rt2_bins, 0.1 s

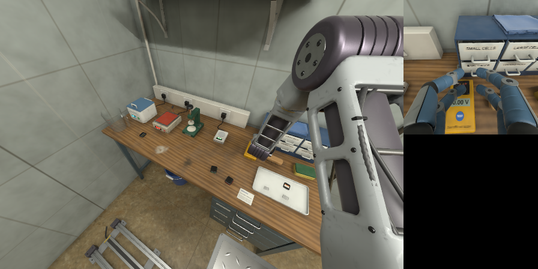R 868 187 394, 84 -4 -55, -2 -100 3, 21, tips 18 -19 147, 18 18 147, -18 18 147, -18 -18 147. Base. Camera 240 230 965, 61 35 -71, 50 -87 0

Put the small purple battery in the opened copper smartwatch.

0 130 133 125 130 127 128 213 128 128 128 128 128 128 128 128 128 128 128 128 128 128 128
